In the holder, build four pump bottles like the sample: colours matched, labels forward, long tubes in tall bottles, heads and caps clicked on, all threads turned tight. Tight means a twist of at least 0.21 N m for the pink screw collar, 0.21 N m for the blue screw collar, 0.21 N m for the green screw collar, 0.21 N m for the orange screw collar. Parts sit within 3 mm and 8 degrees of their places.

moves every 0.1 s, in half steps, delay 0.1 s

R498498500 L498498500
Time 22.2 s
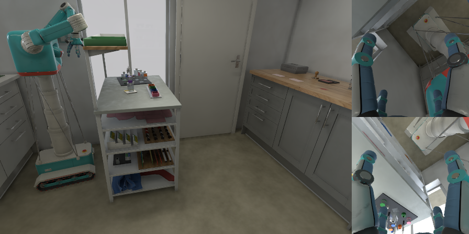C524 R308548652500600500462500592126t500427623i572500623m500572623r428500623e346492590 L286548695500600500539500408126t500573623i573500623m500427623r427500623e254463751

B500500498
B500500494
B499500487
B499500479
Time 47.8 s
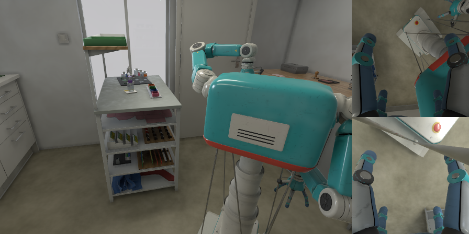C524 R653691435499600501566500575126t500427623i572500623m500572623r428500623e637625364 L595573498506599488589489455126t500573623i573500623m500427623r427500623e536528549

L493454485483498492500e491530509
L489452487481498492500e487532509
L487450489479498490500e485536509
L481446490479498490500e485538509
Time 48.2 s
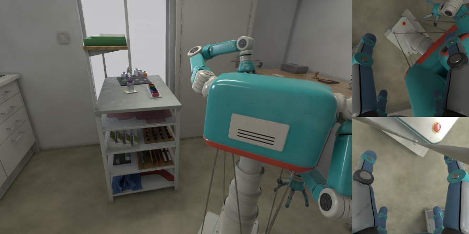C524 R653691435499600501566500575126t500427623i572500623m500572623r428500623e637625364 L594563495512596474588477459126t500573623i573500623m500427623r427500623e534534550

L475442494479498490500e483538508
L468440497477498490500e483540506
L464440501475498488500e482542504
L455442506475498488500e480546504
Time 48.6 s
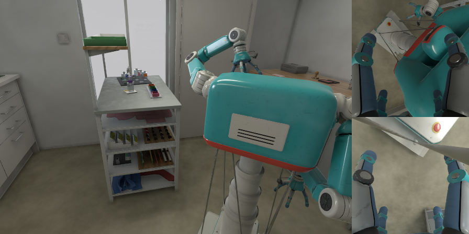C524 R653690435499600501566500575126t500427623i572500623m500572623r428500623e637625364 L588550494521589459587464466126t500573623i573500623m500427623r427500623e530542552

L449444509477500486500e476546502
L441446512477500486500e474546499
L432450516477500486500e472548497
L426456517477500484500e474552496
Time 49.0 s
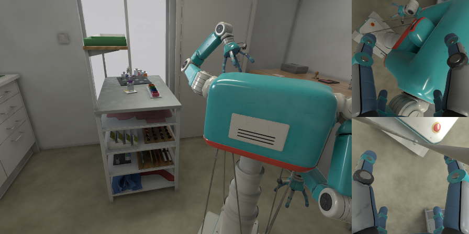C524 R653691435499600501566500575126t500427623i572500623m500572623r428500623e637625364 L576538496531577444582449474126t500573623i573500623m500427623r427500623e525552552

L422460519480500482500e471550493
L416468520482500482500e469550491
L410474519484500482500e467548489
L404482513486502483500e467546487
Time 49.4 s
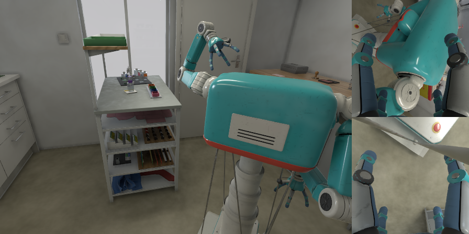C524 R653691435499600501566500575126t500427623i572500623m500572623r428500623e637625364 L559530500541563434574435483126t500573623i573500623m500427623r427500623e518563551

L390484491498506484500e469522489
L370486451523518486500e474468496
L357498420549528493500e486420503
R500498498 L361520416557536491500e501416506
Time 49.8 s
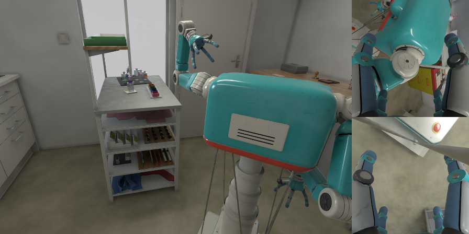C524 R653690435499600501566500575126t500427623i572500623m500572623r428500623e637625364 L533528495542563435564428472126t500573623i573500623m500427623r427500623e511566549

L371538437552550487500e514434505
L381548464542564486500e527456507
L391554483537570488500e531466509
L400558498535568489500e531472507
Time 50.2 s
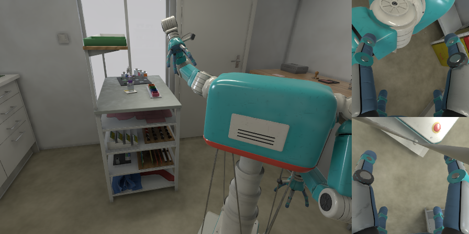C524 R653690435499600501566500575126t500427623i572500623m500572623r428500623e637625364 L506537484527580447537440429126t500573623i573500623m500427623r427500623e513552550

L406562513535564491500e532472505
L417564528535560495500
L430562539534556497500
L441558545534550497500
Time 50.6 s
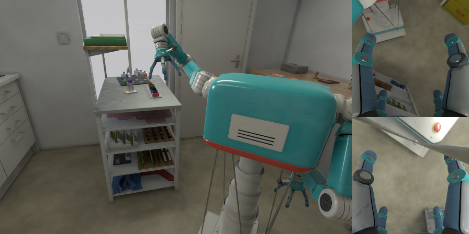C524 R653690434499600501566500575126t500427623i572500623m500572623r428500623e637626363 L486551488511591460495460408126t500573623i573500623m500427623r427500623e519546551

L451554548534544499500e530474503
L461548550532540501500
R500498500 L471540551528534501500
L477534548524528500500
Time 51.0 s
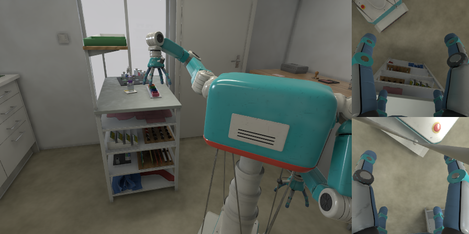C524 R653690434499600501566500575126t500427623i572500623m500572623r428500623e637625363 L476563499503598481465483408126t500573623i573500623m500427623r427500623e525541551

L482530542522524500500
L486524537520520502500
L491516531516514502500e514486499
L494512524512510501500
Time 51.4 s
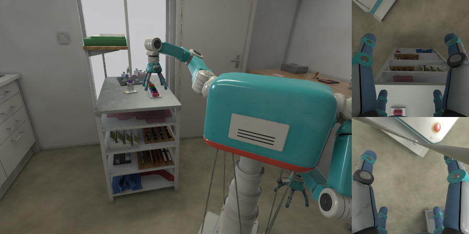C524 R653690434499600501566500575126t500427623i572500623m500572623r428500623e637625363 L472569508501600496450497414126t500573623i573500623m500427623r427500623e528539551

L496508516508508501500
L497502508
hold
L500498500
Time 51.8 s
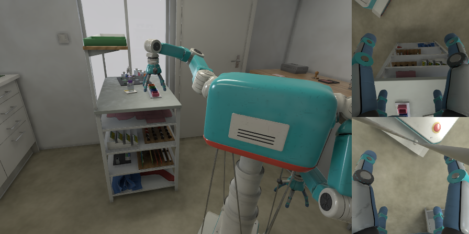C524 R653690434499600501566500575126t500427623i572500623m500572623r428500623e637625364 L472571512500600500446500416126t500573623i573500623m500427623r427500623e529537551

hold
hold
hold
hold
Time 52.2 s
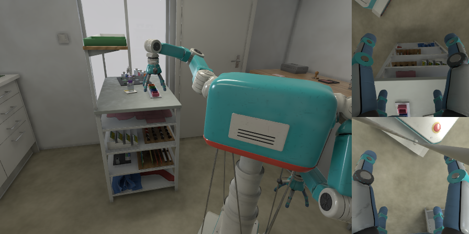C524 R653690434499600501566500575126t500427623i572500623m500572623r428500623e637625364 L472571512500600500446500416126t500573623i573500623m500427623r427500623e529537551

L500496498
hold
hold
hold
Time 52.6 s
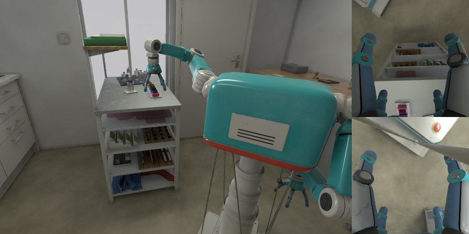C524 R653690434499600501566500575126t500427623i572500623m500572623r428500623e637625364 L472571512500600500446500416126t500573623i573500623m500427623r427500623e529537551

B503500502
B510500508
B519500518
L502498504 B528501528
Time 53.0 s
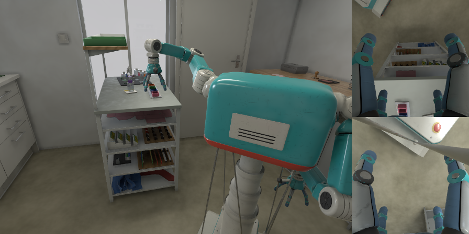C524 R654690437500600501565500576126t500427623i572500623m500572623r428500623e639625365 L472571513500600501447501415126t500573623i573500623m500427623r427500623e529537552

L500498502 B537501536
B545501542
B552502547
B558502553
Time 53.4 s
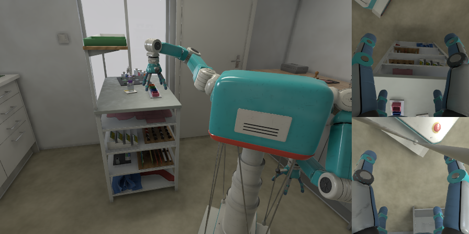C524 R660690459499600501557500582126t500427623i572500623m500572623r428500623e651625384 L472571516500600501455501411126t500573623i573500623m500427623r427500623e525537560

R500498502 B563503557
L500498500 B566504561
B568505562
B570506560
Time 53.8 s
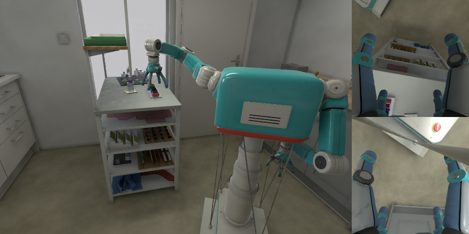C524 R666690496499600501542500591126t500427623i572500623m500572623r428500623e669625419 L471571520500600500471500404126t500573623i573500623m500427623r427500623e517537572

B570507556
B567506551
B564507546
B560508539
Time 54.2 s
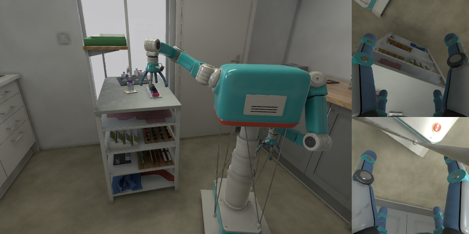C524 R666690537499600500524500597126t500427623i572500623m500572623r428500623e684625462 L470571522500600500490500400126t500573623i573500623m500427623r427500623e504537582

B555508532
B548508524
L500498498 B540509515
R500498498 L500498502 B531509507
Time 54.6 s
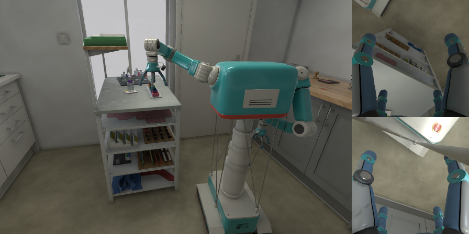C524 R660690571499600500508500600126t500427623i572500623m500572623r428500623e690625504 L469571525500600500506500400126t500573623i573500623m500427623r427500623e492537590

L500498500 B522510499
B513510492
B505511485
B503511486
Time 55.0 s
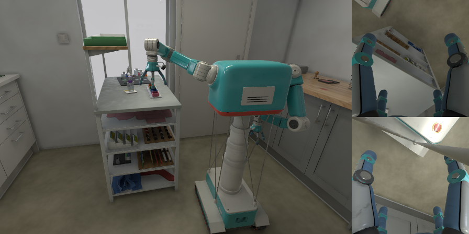C524 R659691579499600500505500600126t500427623i572500623m500572623r428500623e690625513 L469571529500600500509500400126t500573623i573500623m500427623r427500623e490537594

B506510493
B512510495
R500498502 B519509494
B525509487
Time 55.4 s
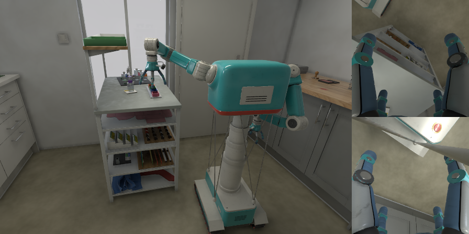C524 R657690583499600500505500600126t500427623i572500623m500572623r428500623e690625517 L468571531500600500510500400126t500573623i573500623m500427623r427500623e489537598

B530508481
B535507479
L498498502 B541507479
B546506479
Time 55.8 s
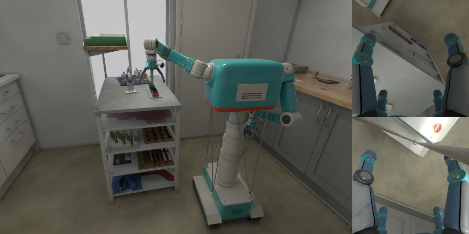C524 R655690598499600500504500600126t500427623i572500623m500572623r428500623e688625531 L465571544500600501510501401126t500573623i573500623m500427623r427500623e486537609

B550505479
B554504478
B558503478
B562502478
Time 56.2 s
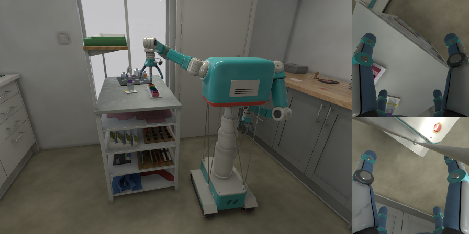C524 R650690623499600500504500600126t500427623i572500623m500572623r428500623e683625559 L461571570500600501510501401126t500573623i573500623m500427623r427500623e481537637

B565501479
B568500480
B570499483
L502498496 B572498485
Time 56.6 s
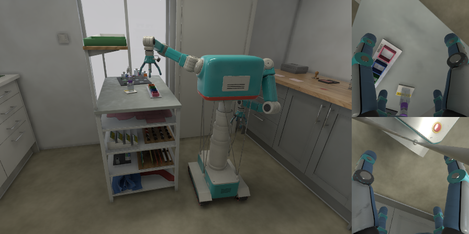C524 R646690648499600500505500600126t500427623i572500623m500572623r428500623e679625579 L456571598500600500509500400126t500573623i573500623m500427623r427500623e478537660

B573498487
B574497490
B574497492
B574497495
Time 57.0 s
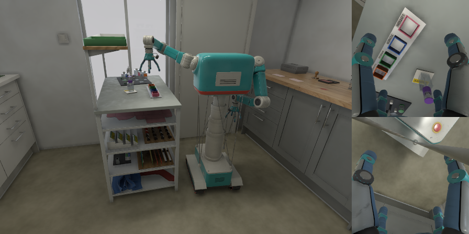C524 R642690679499600500507500600126t500427623i572500623m500572623r428500623e673625609 L451571632500600500507500400126t500573623i573500623m500427623r427500623e474537693

B573496497
B572496499
B570497503
B569497506
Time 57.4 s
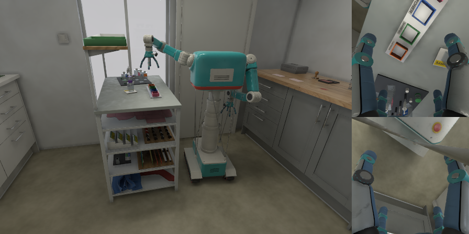C524 R639690709499600500509500600126t500427623i572500623m500572623r428500623e668625639 L447571666500600500505500400126t500573623i573500623m500427623r427500623e471537727

B566497506
B563498506
B560498506
B556498506
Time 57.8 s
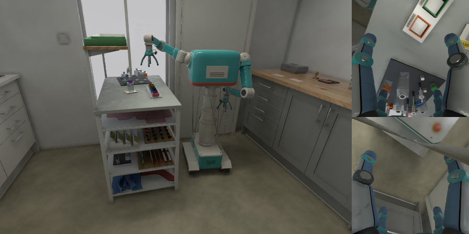C524 R635690737499600500509500600126t500427623i572500623m500572623r428500623e665625667 L443571694500600500505500400126t500573623i573500623m500427623r427500623e467537756

B552498507
B547498508
B542499509
B538499511
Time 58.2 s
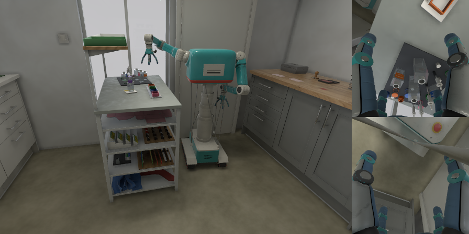C524 R633690758499600500510500599126t500427623i572500623m500572623r428500623e662625689 L441571717500600500504500400126t500573623i573500623m500427623r427500623e465537780

B533499511
B527499511
B521499511
B515500511
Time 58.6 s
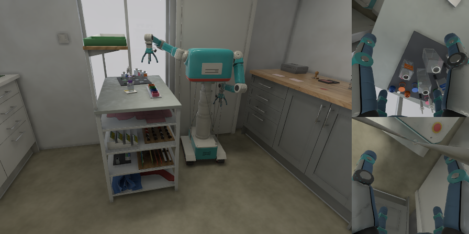C524 R632690772499600500510500599126t500427623i572500623m500572623r428500623e660625704 L439571730500600500504500400126t500573623i573500623m500427623r427500623e464537794

B510500510
hold
hold
hold
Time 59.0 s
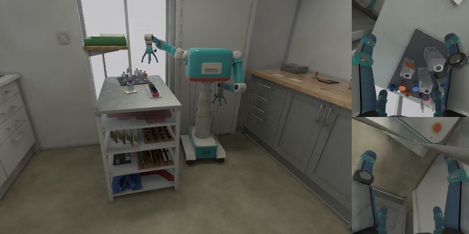C524 R631690776499600500509500600126t500427623i572500623m500572623r428500623e660625709 L439571732500600500506500400126t500573623i573500623m500427623r427500623e462537797

hold
hold
hold
hold
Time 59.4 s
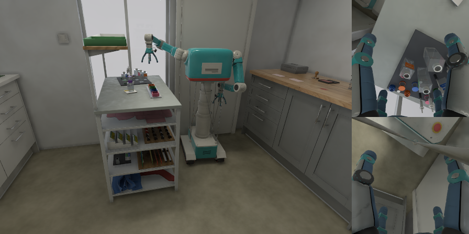C524 R631690776499600500508500600126t500427623i572500623m500572623r428500623e660625710 L439571731500600500506500400126t500573623i573500623m500427623r427500623e462537797

hold
hold
L489512513500504500500t500496500i496500500m500504500r504500500e513494509 B500500500
L477530526500508500500t500488500i488500500m500512500r512500500e527486517
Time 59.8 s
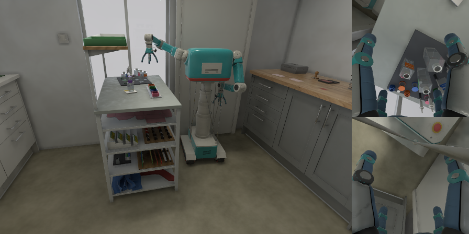C524 R631690776499600500508500600126t500427623i572500623m500572623r428500623e660625710 L439571731500600500506500400126t500573623i573500623m500427623r427500623e462537797

L466546543500512500500t500488500i488500500m500512500r512500500e540480526
L454558556500514500500t500490500i489500500m500511500r511500500e536496526
L450566561500516500500t500494500i489500500m500511500r511500500
L450566557500516500500t500495500i489500500m500511500r511500500
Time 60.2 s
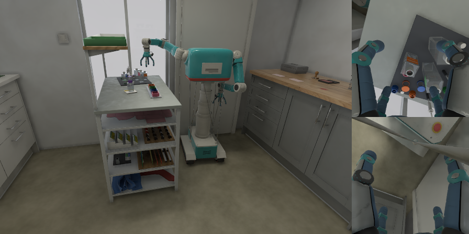C524 R631690776499600500508500600126t500427623i572500623m500572623r428500623e660625710 L429584743501600500494500400101t500558624i557500624m500443624r443500624e470536802

L459552546500512502500t500495500i489500500m500511500r511500500
L471536531500508502500t500494500i489500500m500511500r511500500
L486518517500506500500t500493500i489500500m500511500r511500500
Lt500492500i488500500m500512500r512500500
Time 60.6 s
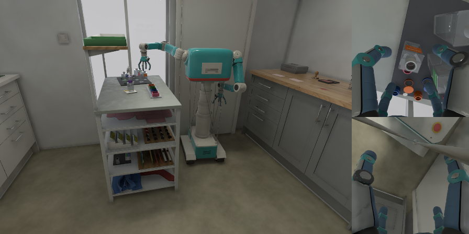C524 R631690776499600500508500600126t500427623i572500623m500572623r428500623e660625710 L423593750500600500488500401084t500552624i545500624m500455624r455500624e471541804

Lt500491500i488500500m500512500r512500500
L500496498t500491500i488500500m500512500r512500500
Lt500489500i494500500m500506500r506500500
Lt500488500i494500500m500506500r506500500
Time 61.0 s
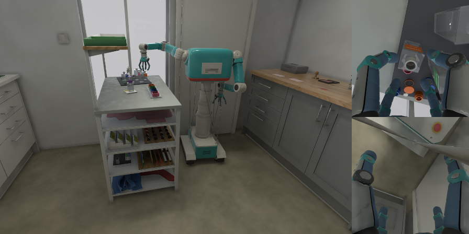C524 R631690776499600500508500600126t500427623i572500623m500572623r428500623e660625710 L423593751500600500487500401060t500541624i532500624m500468624r468500624e471542804

Lt500487500i496500500m500504500r504500500
Lt500492498i486500496m500514496r514500496
Lt500497500i498500500m500502500r502500500
Lt500498500i501500500m500499500r499500500
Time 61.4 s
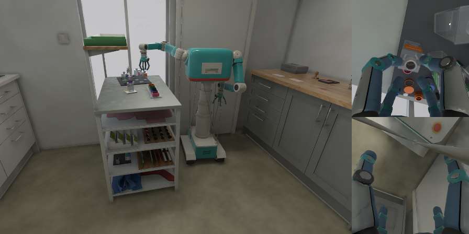C524 R631690776499600500508500600126t500427623i572500623m500572623r428500623e660625710 L423593751500600500487500401037t500528623i523500622m500477622r477500622e471542804

hold
Lt500499500
hold
hold
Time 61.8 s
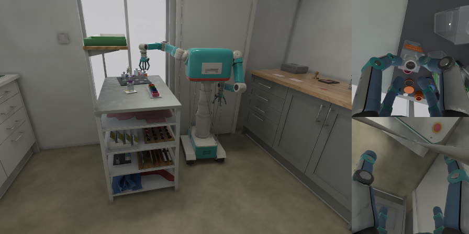C524 R631690776499600500508500600126t500427623i572500623m500572623r428500623e660625710 L423593751500600500487500401040t500527623i526500623m500474623r474500623e471542804

hold
hold
hold
L500510498
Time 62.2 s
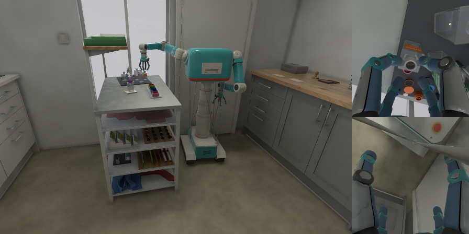C524 R631690776499600500508500600126t500427623i572500623m500572623r428500623e660625710 L423593751500600500487500401040t500527623i527500623m500473623r473500623e471542804

L500520498
L500524498
L502522498
L502512498
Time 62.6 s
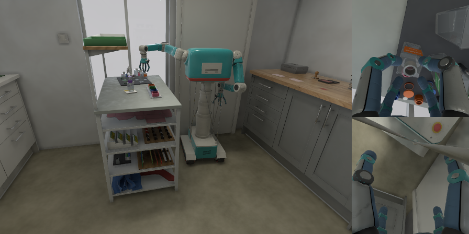C524 R631690776499600500508500600126t500427623i572500623m500572623r428500623e660625710 L423598750500600500487500401040t500527623i527500623m500473623r473500623e471543804

hold
hold
Lt500496500i496500500m500504500r504500500
Lt500495500i495500500m500505500r505500500
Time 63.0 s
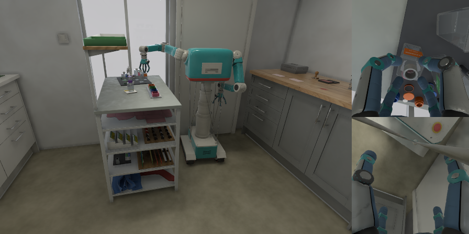C524 R631690776499600500508500600126t500427623i572500623m500572623r428500623e660625710 L423599750500600500487500401040t500527623i527500623m500473623r473500623e471544804

Lt500495500
Lt500495500i495500500m500505500r505500500
Lt500495500i495500500m500505500r505500500
Lt500495500i495500500m500505500r505500500
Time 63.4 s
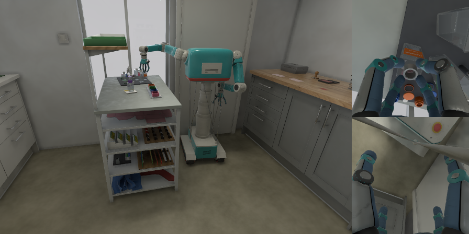C524 R631690776499600500508500600126t500427623i572500623m500572623r428500623e660625710 L423599750500600500487500401028t500520623i521500623m500479623r479500623e471544804

Lt500495500i495500500m500505500r505500500
Lt500495500i495500500m500505500r505500500
Lt500499500i495500500m500501500r501500500
Lt500496498i495500498m500505498r505500498
Lt500490495i487500493m500514493r514500493
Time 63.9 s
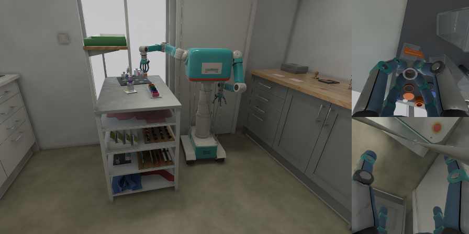C524 R631690776499600500508500600126t500427623i572500623m500572623r428500623e660625710 L423599750500600500487500401020t500516624i516500624m500482624r483500624e471544804

Lt500485491i480500487m500522487r522500487
Lt500484491i479500487m500524486r524500486
L500490500m500524486
L500484500t500486492i481500489
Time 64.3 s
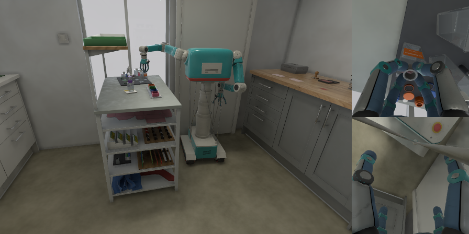C524 R631690776499600500508500600126t500427623i572500623m500572623r428500623e660625710 L423599750500600500487500401017t500513622i514500622m500483623r483500623e471544804

L500486500
L500494498
hold
hold
